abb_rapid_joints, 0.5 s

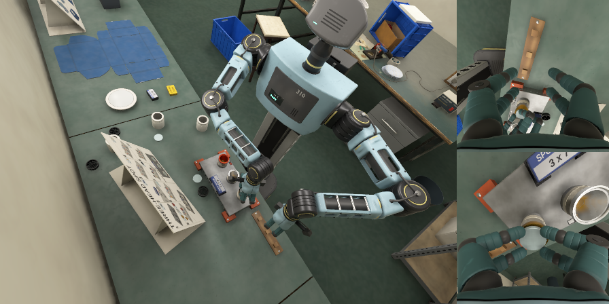R joints 65 -6 -86 78 -116 91 39, 385 120 80, 0 1 -100, -73 -69 0, 18, tips 19 -17 109, 19 17 109, -19 18 110, -19 -17 110. L joints 93 70 -102 117 -94 82 47, 419 286 152, 0 0 -100, 100 1 0, 46, tips 19 31 131, 19 -31 131, -19 -32 131, -19 31 131. Torso joints 731. Base. Camera 798 191 944, -49 -25 -84, -69 70 19
T_ROB_R: MoveAbsJ [65.1,-5.8,-85.5,77.5,-115.7,90.7,38.9], vmax, fine, tool0;
T_ROB_R: g_MoveTo 17.5;
T_ROB_R: Set_thumb [18.5,-16.8,109.1];
T_ROB_R: Set_index [18.6,16.9,109.3];
T_ROB_R: Set_middle [-18.6,17.5,109.8];
T_ROB_R: Set_ring [-18.6,-17.1,109.8];
T_ROB_L: MoveAbsJ [92.9,70.2,-101.6,117.1,-93.5,81.5,47.5], vmax, fine, tool0;
T_ROB_L: g_MoveTo 45.9;
T_ROB_L: Set_thumb [18.9,30.9,130.8];
T_ROB_L: Set_index [18.6,-31.1,130.9];
T_ROB_L: Set_middle [-18.6,-31.5,131.0];
T_ROB_L: Set_ring [-18.6,31.2,131.4];
Set_torso [730.6];
Set_base [0.0,0.0,0.0];

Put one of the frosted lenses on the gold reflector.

T_ROB_R: MoveAbsJ [64.9,-6.0,-85.8,77.0,-115.8,90.3,38.6], vmax, fine, tool0;
T_ROB_R: g_MoveTo 19.7;
T_ROB_R: Set_thumb [18.5,-18.9,109.1];
T_ROB_R: Set_index [18.6,18.9,109.1];
T_ROB_R: Set_middle [-18.6,19.4,109.7];
T_ROB_R: Set_ring [-18.6,-19.2,109.7];
T_ROB_L: MoveAbsJ [92.9,70.2,-101.6,117.0,-93.5,81.5,47.4], vmax, fine, tool0;
T_ROB_L: g_MoveTo 46.1;
T_ROB_L: Set_thumb [19.5,31.3,130.8];
T_ROB_L: Set_index [18.6,-31.5,130.9];
T_ROB_L: Set_middle [-18.6,-31.9,130.8];
T_ROB_L: Set_ring [-18.6,31.1,131.5];
